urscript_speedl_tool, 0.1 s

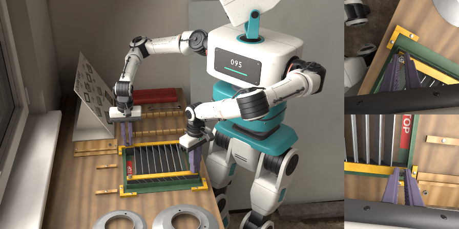R -197 1066 1529, 0 100 0, -100 0 -8, 12. L 82 1066 1346, 1 100 0, -73 0 -69, 12. Base. Camera 1135, 0 52 85, 100 1 0

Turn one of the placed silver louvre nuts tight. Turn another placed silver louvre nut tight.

speedl(in_tool([0.000, 0.000, 0.000, 0.00, 0.00, 0.00]), a=5) # right
rq_move(255) # right
speedl(in_tool([0.000, 0.000, 0.000, 0.00, 0.00, 0.00]), a=5) # left
rq_move(255) # left
set_base([0.000, 0.000, 0.00])
